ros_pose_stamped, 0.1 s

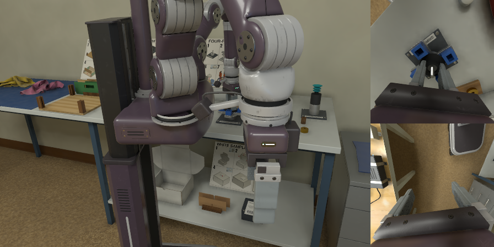R 237 -499 280, 0 0 -100, 0 100 0, 94. L 223 469 70, 0 0 -100, -49 87 0, 32. Base. Camera 181 -876 557, -13 91 -39, 99 12 -5
right_pose: {position: {x: 0.2373, y: -0.4995, z: 0.2804}, orientation: {x: 0.000, y: -1.000, z: 0.000, w: 0.001}}
right_gripper: {position: 0.0940}
left_pose: {position: {x: 0.2227, y: 0.4686, z: 0.0697}, orientation: {x: -0.252, y: 0.968, z: -0.001, w: 0.001}}
left_gripper: {position: 0.0322}
base: {forward: 0.0000, left: 0.0000, turn_left: 0.000}

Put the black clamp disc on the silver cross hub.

right_pose: {position: {x: 0.2373, y: -0.4993, z: 0.2805}, orientation: {x: 0.000, y: -1.000, z: -0.001, w: 0.001}}
left_pose: {position: {x: 0.2259, y: 0.4680, z: 0.0879}, orientation: {x: -0.252, y: 0.968, z: -0.001, w: 0.001}}
left_gripper: {position: 0.0472}
base: {forward: -0.0001, left: -0.0001, turn_left: 0.000}
